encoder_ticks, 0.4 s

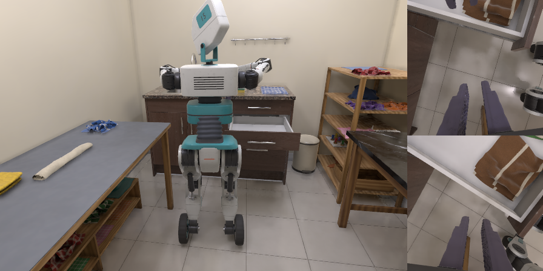R joints 103 28 -108 87 -76 78 128, 503 -128 892, -1 3 -100, -95 -31 0, 21. L joints 94 20 -95 94 93 -78 3, 459 9 893, 4 -14 -99, -95 -31 0, 22. Torso joints 325. Base. Camera -1432 -58 1351, 93 6 -35, 6 -100 -2
3216,2369,819,3042,1178,2932,3501,21,3117,2271,967,3120,3108,1162,2079,22,325,0,0,2048

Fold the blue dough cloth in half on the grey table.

3216,2368,819,3041,1178,2931,3501,21,3117,2271,967,3120,3108,1161,2079,22,325,0,0,2202
